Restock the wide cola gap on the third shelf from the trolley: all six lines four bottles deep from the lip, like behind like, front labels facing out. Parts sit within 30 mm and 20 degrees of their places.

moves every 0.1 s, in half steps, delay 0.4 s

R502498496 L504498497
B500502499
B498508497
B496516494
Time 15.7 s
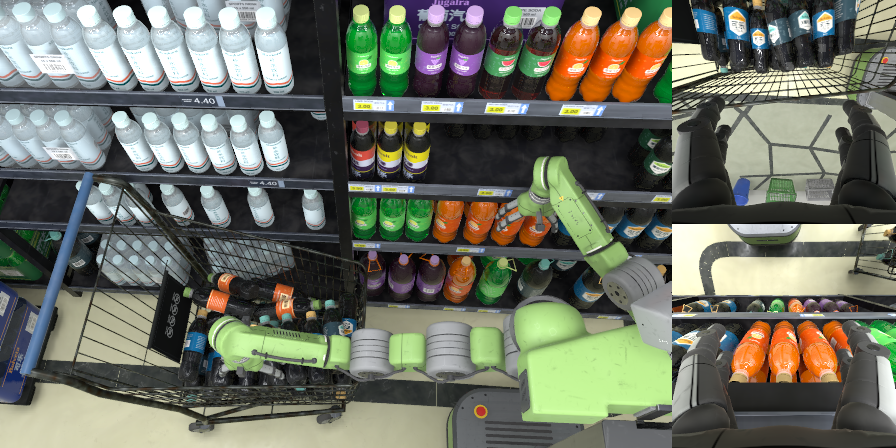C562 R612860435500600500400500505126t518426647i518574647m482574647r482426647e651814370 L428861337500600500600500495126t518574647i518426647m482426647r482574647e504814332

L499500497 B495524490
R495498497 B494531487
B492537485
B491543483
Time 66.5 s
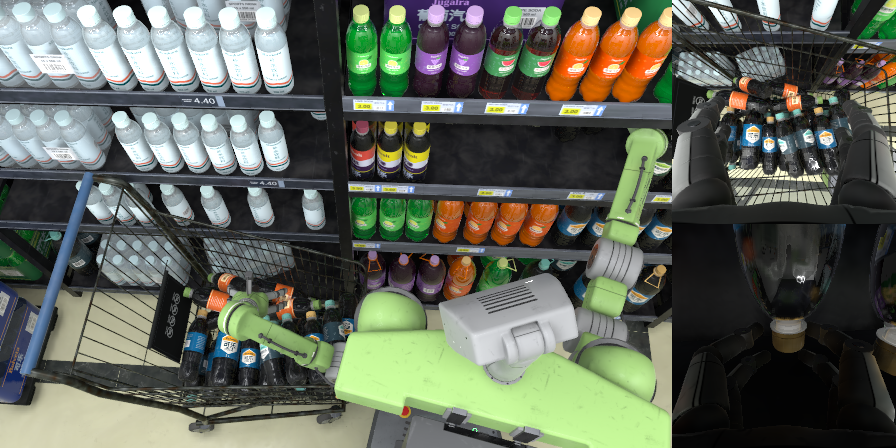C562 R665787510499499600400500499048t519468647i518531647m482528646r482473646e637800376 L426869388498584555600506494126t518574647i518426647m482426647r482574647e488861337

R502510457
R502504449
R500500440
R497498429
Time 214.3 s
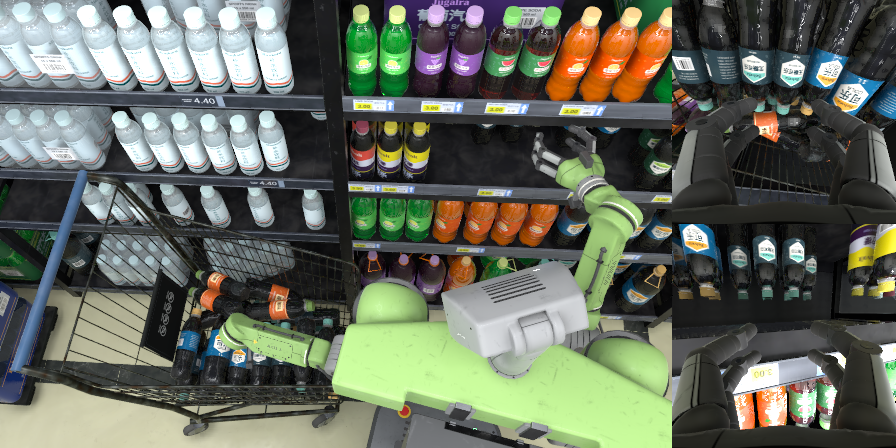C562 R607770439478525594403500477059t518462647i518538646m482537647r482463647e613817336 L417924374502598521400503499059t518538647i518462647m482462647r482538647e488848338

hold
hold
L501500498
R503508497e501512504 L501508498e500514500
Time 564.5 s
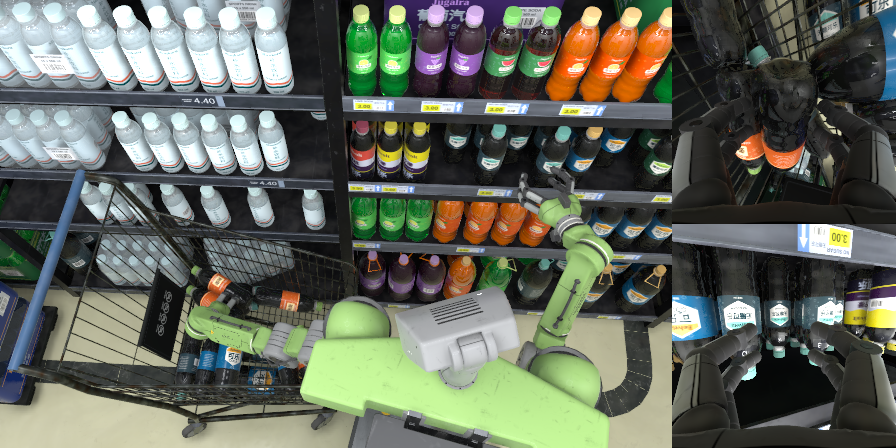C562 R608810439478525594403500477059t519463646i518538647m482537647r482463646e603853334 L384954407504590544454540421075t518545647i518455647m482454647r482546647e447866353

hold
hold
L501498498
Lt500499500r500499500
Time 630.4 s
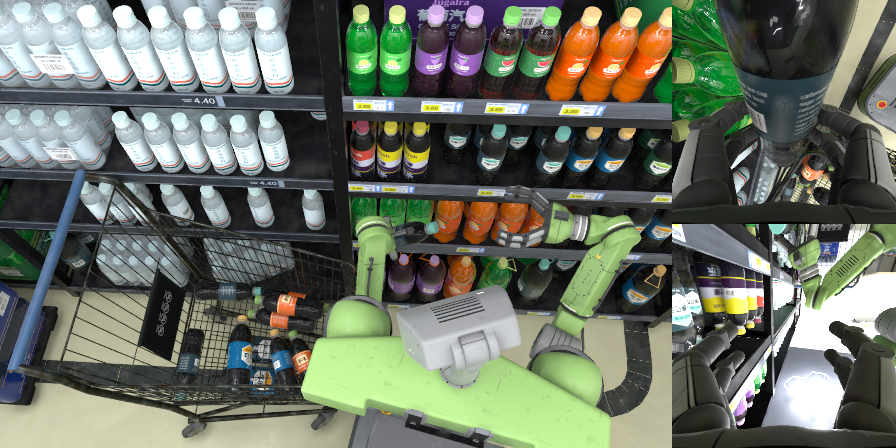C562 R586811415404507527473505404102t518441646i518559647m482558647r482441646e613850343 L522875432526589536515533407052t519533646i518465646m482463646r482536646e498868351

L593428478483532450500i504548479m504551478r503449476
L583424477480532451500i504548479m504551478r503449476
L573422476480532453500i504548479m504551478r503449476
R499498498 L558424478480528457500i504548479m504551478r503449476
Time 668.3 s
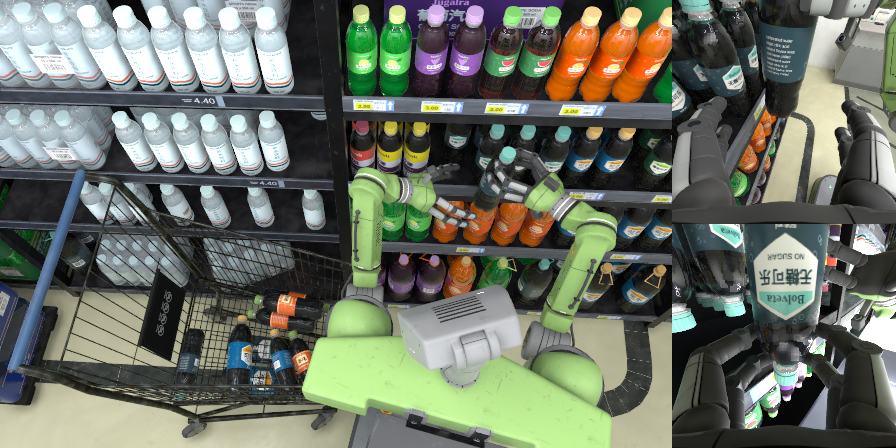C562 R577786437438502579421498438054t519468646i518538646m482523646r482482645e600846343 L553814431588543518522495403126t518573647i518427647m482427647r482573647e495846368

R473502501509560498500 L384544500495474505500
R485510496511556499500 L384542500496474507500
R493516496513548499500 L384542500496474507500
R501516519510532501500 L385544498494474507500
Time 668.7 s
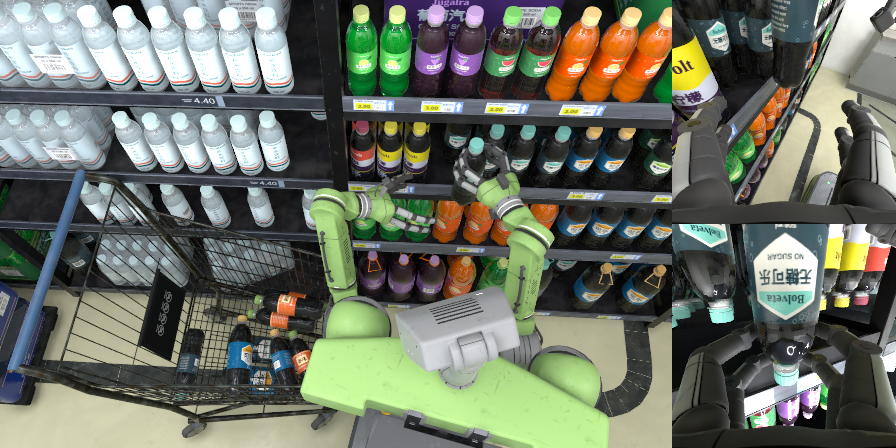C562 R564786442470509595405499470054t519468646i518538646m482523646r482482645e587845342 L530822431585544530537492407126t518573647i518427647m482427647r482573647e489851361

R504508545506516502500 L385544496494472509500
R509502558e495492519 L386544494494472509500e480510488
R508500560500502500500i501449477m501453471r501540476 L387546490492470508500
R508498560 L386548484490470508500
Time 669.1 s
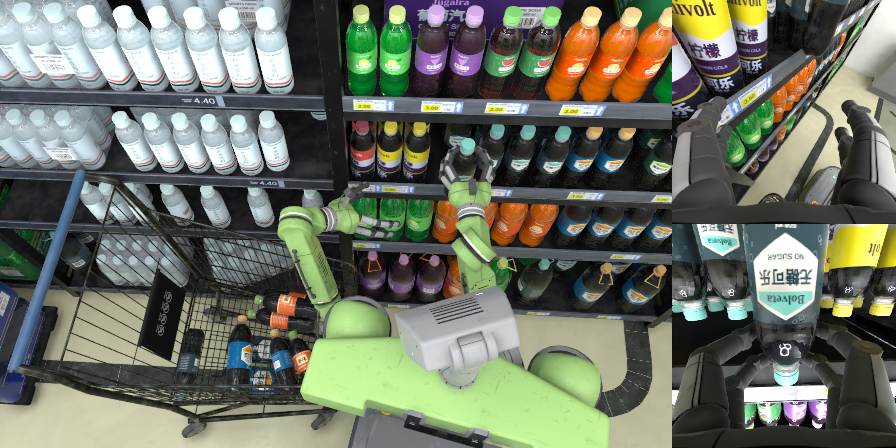C562 R561789443511501599401501511054t519468646i518538646m482523646r482482645e575849340 L502832432575548545555490417126t518573647i518427647m482427647r482573647e484853353

R507498558 L387550480489470509500
R505514543 L389552474487468509500
R504534522 L392556471487468511500
R503546505 L398558464484468512500
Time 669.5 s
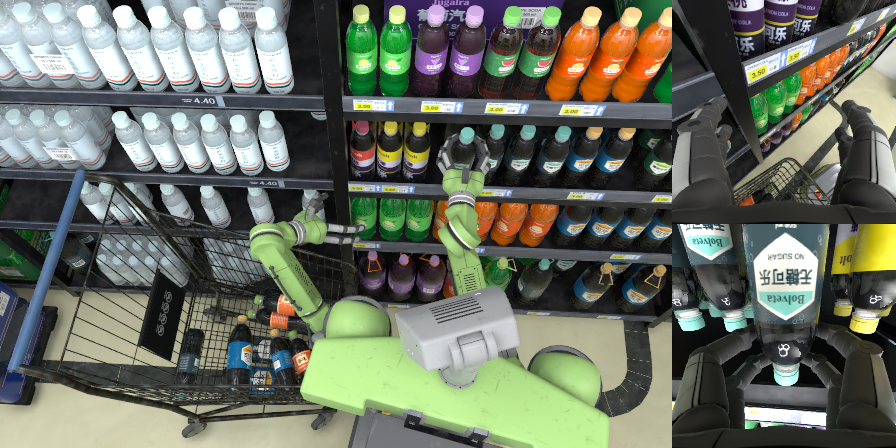C562 R562790455516500599401500516054t519468646i518538646m482523646r482482645e574846345 L481841431564553555570490429126t518573647i518427647m482427647r482573647e481854351

R503542497 L401560459482468514500
R502532494 L405562453477468515500
R502526494 L406562448475470516500
R501512496 L408558442474470518500
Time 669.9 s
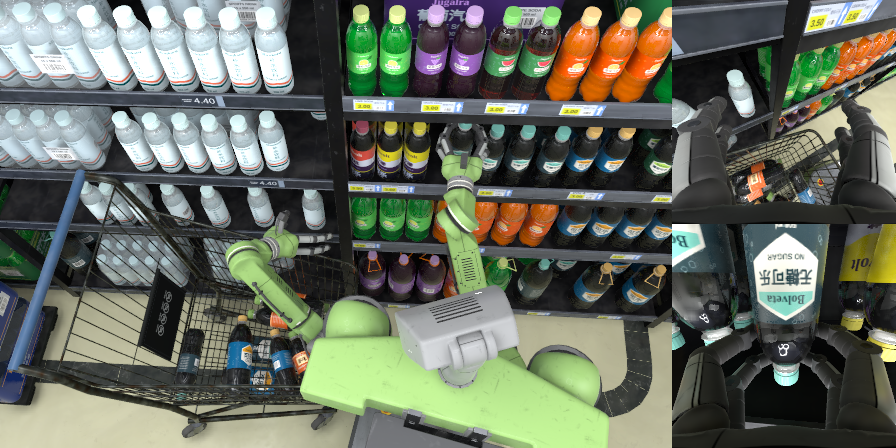C562 R563794465516500599401500516054t519468646i518538646m482523646r482482645e574845349 L457852427548562562584488447126t518573647i518427647m482427647r482573647e478856348

R501506496 L410556436472470519500
L420546435472474517500
L434538438473478515500
Ri501449477m501453472r501540477 L450528449478482511500
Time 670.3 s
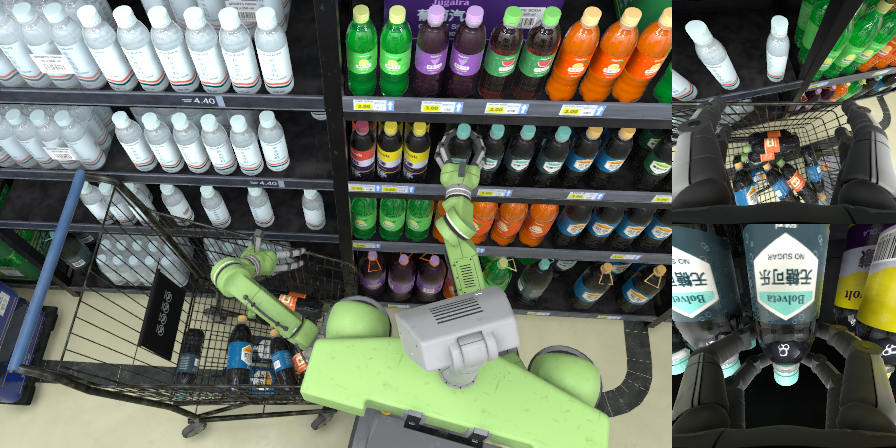C562 R563801464516499599401500516054t519468646i518538646m482523646r482482645e575850346 L434867416526576560595491470126t518573647i518427647m482427647r482573647e475858345

L466518464485486508500
L481508478492492506500
L492504490
L499500496498500501500
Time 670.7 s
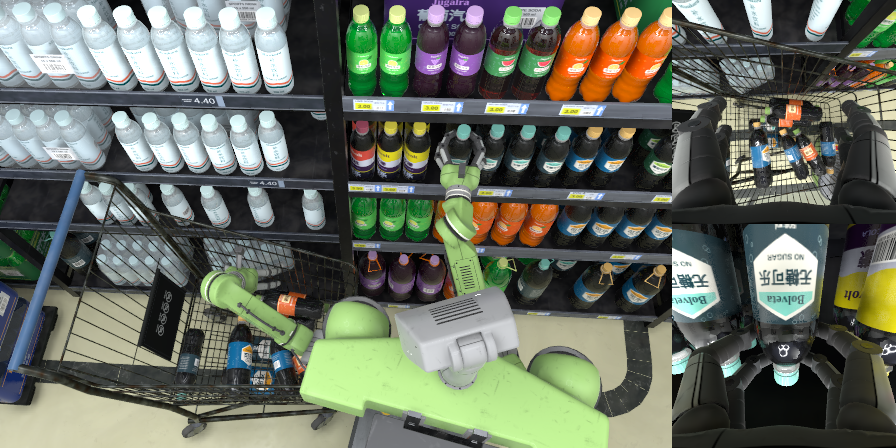C562 R563801464516499599401500516054t519468646i518538646m482523646r482482645e576850346 L418877403508588547599498488126t518573647i518427647m482427647r482573647e474859345

hold
hold
Ri501449477m501453472r501540477
Ri501449477m501453472r501540477
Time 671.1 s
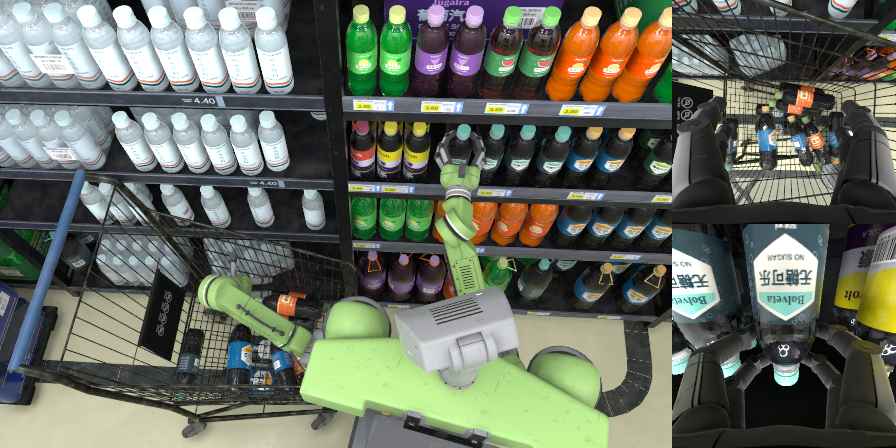C562 R563801464516499599401500516054t519468646i518538646m482523646r482482645e576850346 L414879400503590543600500493126t518573647i518427647m482427647r482573647e473860344

Ri501449477m501453472r501540477
Ri501449477m501453472r501540477
Ri501449477m501453472r501540477 L505498497
Ri501449477m501453472r501540477
Ri501449477m501453472r501540477
Ri501449477m501453472r501540477
Ri501449477m501453472r501540477
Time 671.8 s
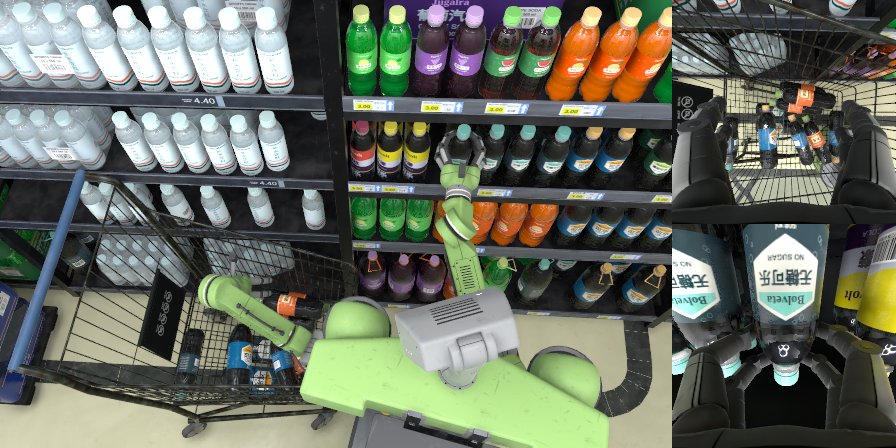C562 R563801464516499599401500516054t519468646i518538646m482523646r482482645e576850346 L414879400503590543600500493126t518573647i518427647m482427647r482573647e473860344

R501498498500500500500i501449476m501453471r501540477
Ri501449476m501453471r501540477
R503498497i501449477m501453472r501540478
Ri501450477m501453472r501540477
Ri501449477m501453472r501540477
R501498496i501449477m501453472r501540477
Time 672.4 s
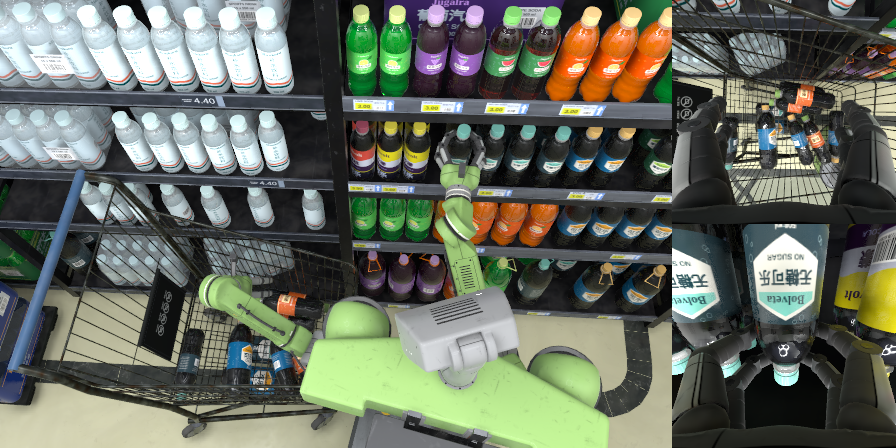C562 R563801464516499599401500516054t519468646i518538646m482523646r482482645e575850346 L414879400503590543600500493126t518573647i518427647m482427647r482573647e474860344

R501496496i501449477m501453472r501540477 L501498498
Ri501450477m501453472r501540477
Ri502450477m501453472r502540477
Ri502450477m501453472r502540477
Ri502450476m501453472r502540477
Ri502449476m501453472r502540477
Ri502450476m501453472r502540477
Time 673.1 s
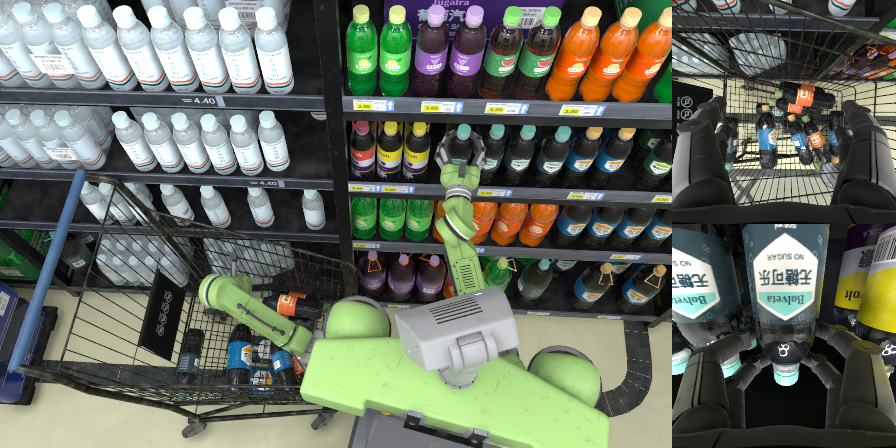C562 R563801464516499599401500516054t519468646i518537646m482522646r482482645e575850346 L414879400503590543600500493126t518573647i518427647m482427647r482573647e474860344

Ri502450477m501453472r502540477
Ri502450477m502453472r502540477
R501498496t500524493i501467490m501469487r501526489
Rt500504500i500494500m500494499r500505499
Rt500499500i500501500m500501500r500499500
Rt500499500i500501500
Rt500499500i500501500m500500499r500499500
Rt500499500i500501500m500501500r500499500
Rt500495500i500504500m500508500r500491500
Rt500495500i500504500m500514500r500485500
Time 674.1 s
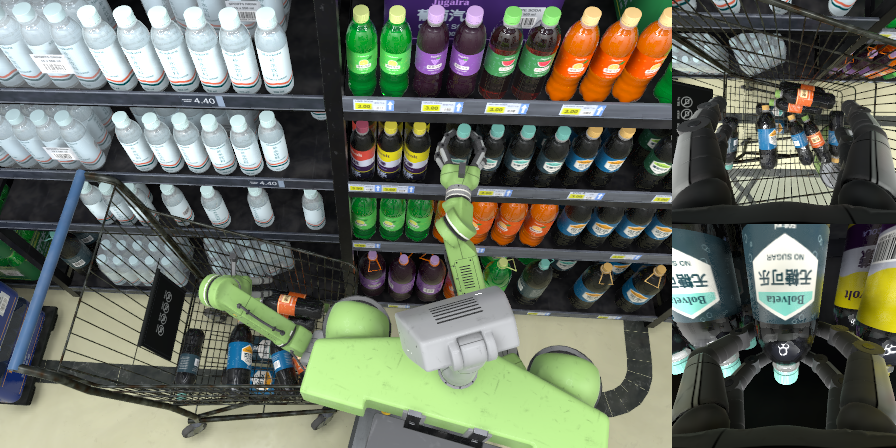C562 R563801464516499599401500516060t519464647i518541646m482526646r482479646e575850346 L414879400503590543600500493126t518573647i518427647m482427647r482573647e474860344

Rt500497500m500511500r500486500
Rt500501500m500505500
Ri500499500
Ri500497500
Rt500502500i500496500
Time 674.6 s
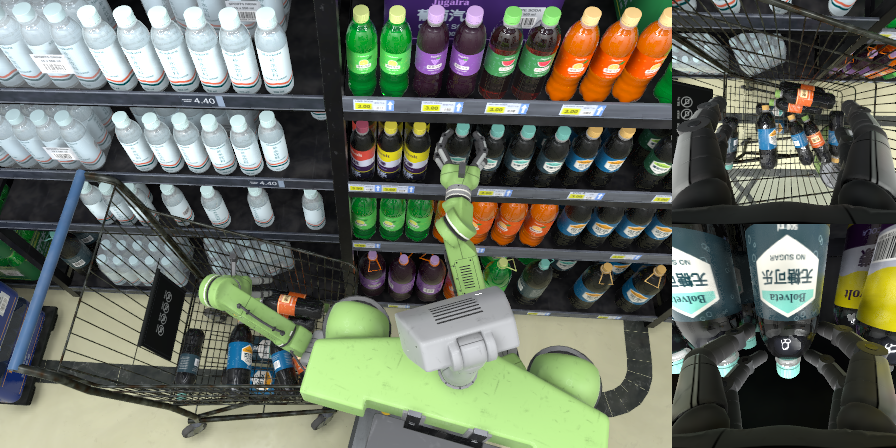C562 R563801464516499599401500516068t519460647i518544646m482535647r482468646e575850346 L414879400503590543600500493126t518573647i518427647m482427647r482573647e474860344

Ri500496500
Ri500496500
Ri500496500
R503498490i500496500
R499498475i500496500
R498498456498500499500i500496500
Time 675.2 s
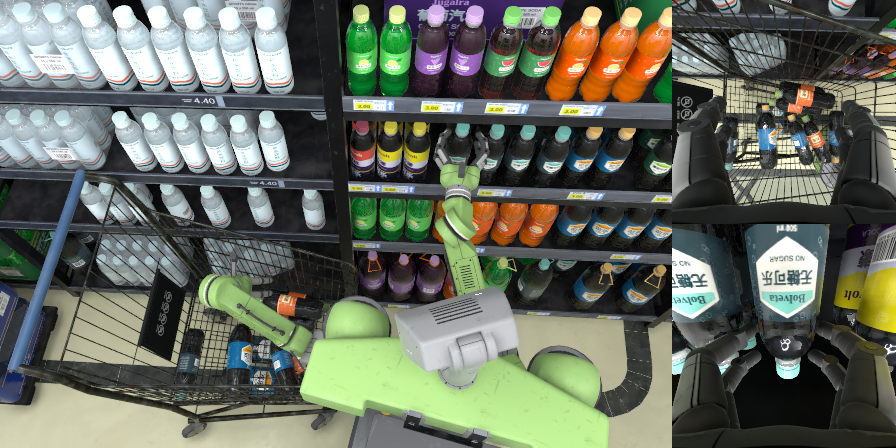C562 R563801464516499599401500516064t519463647i518543646m482537647r482463646e575850346 L414879400503590543600500493126t518573647i518427647m482427647r482573647e474860344

R498496439
R512494433498498501500i500499500
R539502434496492501500
R573510443490484499500i500499500
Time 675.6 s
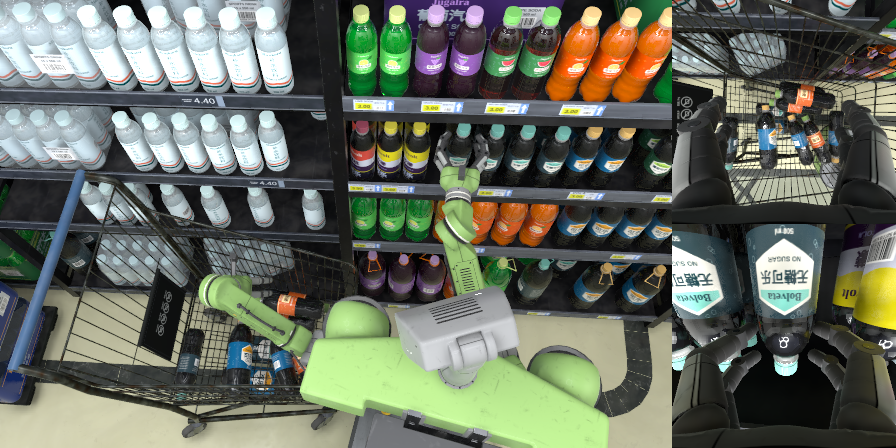C562 R562801461516499599401500516061t519463647i518540647m482537647r482463646e576850345 L414879400503590543600500493126t518573647i518427647m482427647r482573647e474860344

R602518459484478500500
R620520470481474501500
R623520475481472501500
R614518477482472499500
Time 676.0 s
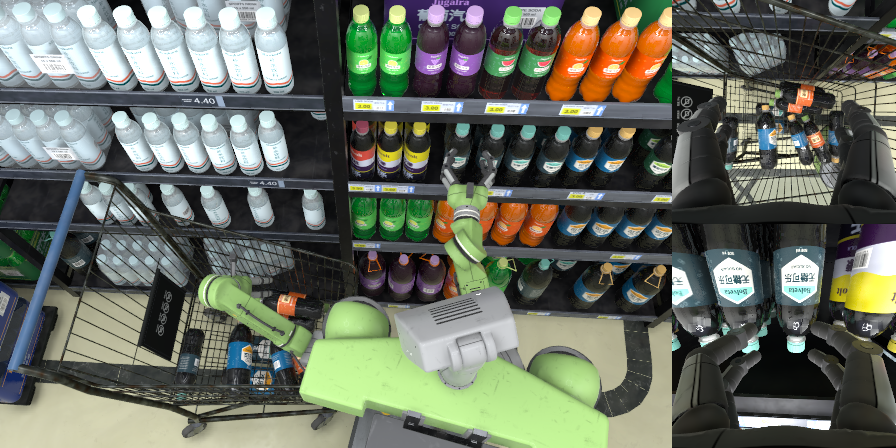C562 R569802447510504599400501510059t519463647i518538647m482537647r482463646e582854333 L414879400503590543600500493126t518573647i518427647m482427647r482573647e474860344

R601518480484474500500e548490513
R586514482485478500500e544492522
R562510486489484501500e535490518
R540504490494490500500e522492510
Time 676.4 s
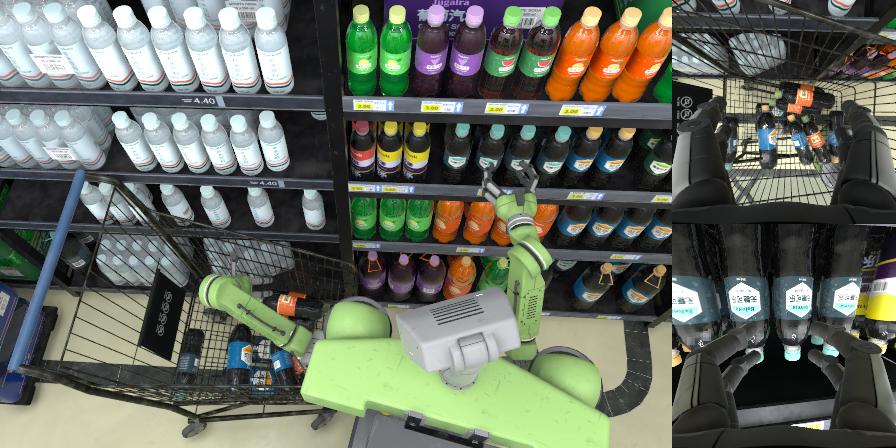C562 R593807442490517598400501490058t519463647i518537647m482537647r482463646e593852328 L414879400503590543600500493126t518573647i518427647m482427647r482573647e473860344

R518502495
R505500495
hold
hold
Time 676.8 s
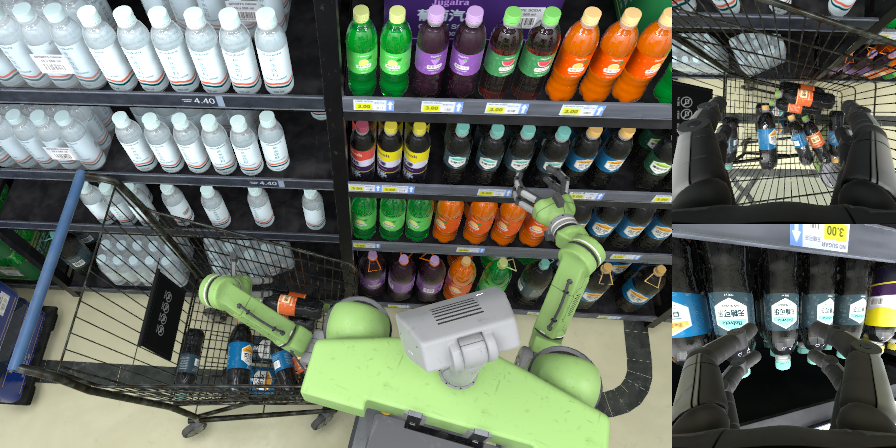C562 R607810439478525594402500478058t519463647i518537647m482537647r482463646e601850331 L414879400503590543600500493126t518573647i518427647m482427647r482573647e473860344

hold
hold
hold
hold
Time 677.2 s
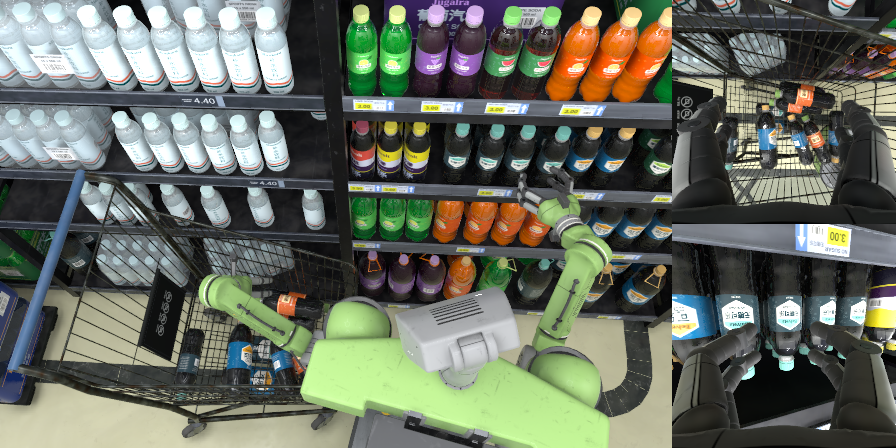C562 R608810439478525594403500478058t519463647i518537647m482537647r482463646e601850331 L414879400503590543600500493126t518573647i518427647m482427647r482573647e473860344

R505498497
hold
hold
hold
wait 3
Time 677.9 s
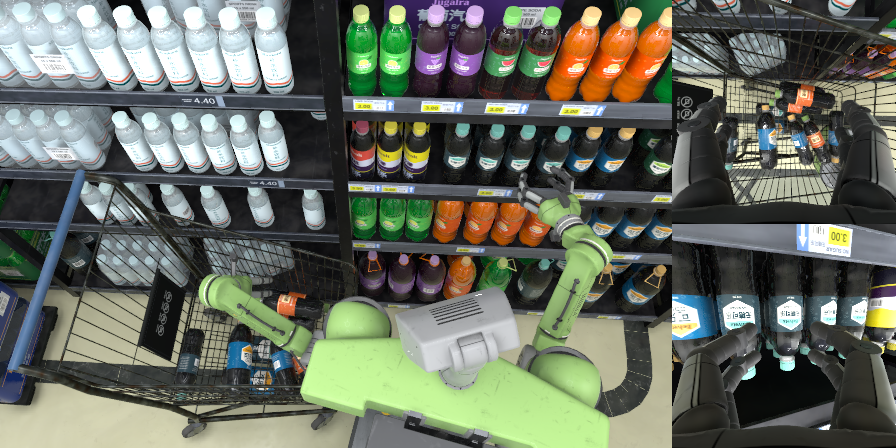C562 R608810439478525594403500478058t519463647i518537647m482537647r482463646e601850331 L414879400503590543600500493126t518573647i518427647m482427647r482573647e473860344

hold
hold
hold
hold
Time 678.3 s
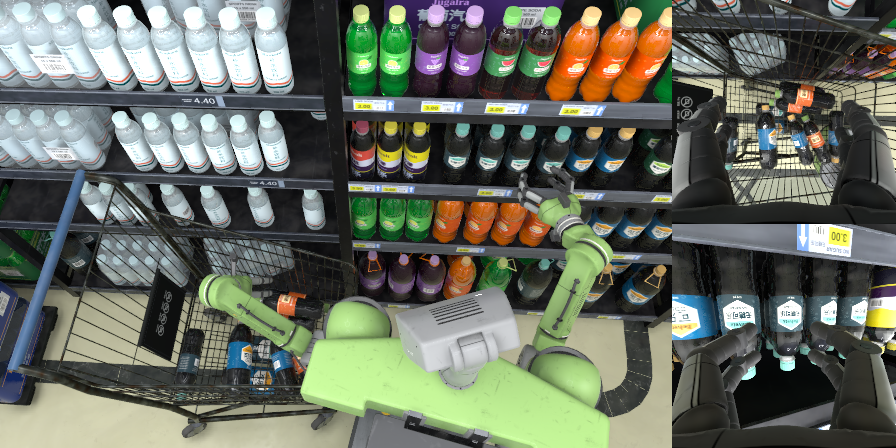C562 R608810439478525594403500478058t519463647i518537647m482537647r482463646e601850331 L414879400503590543600500493126t518573647i518427647m482427647r482573647e473860344

hold
hold
hold
hold
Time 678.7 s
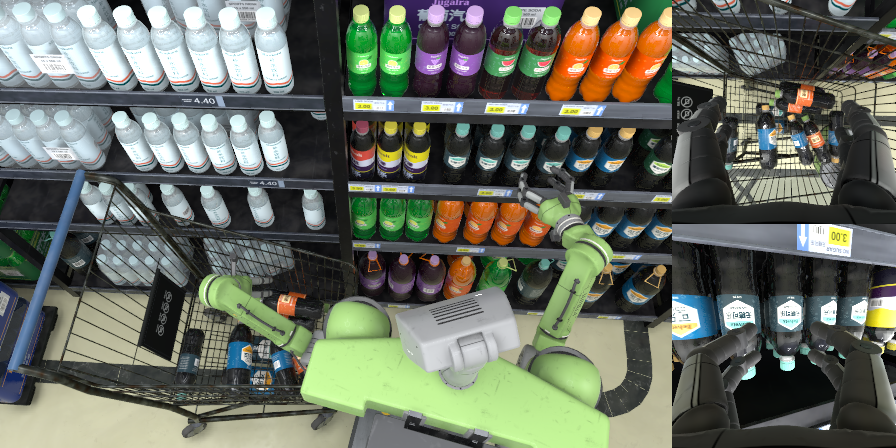C562 R608810439478525594403500478058t519463647i518537647m482537647r482463646e601850331 L414879400503590543600500493126t518573647i518427647m482427647r482573647e473860344

done
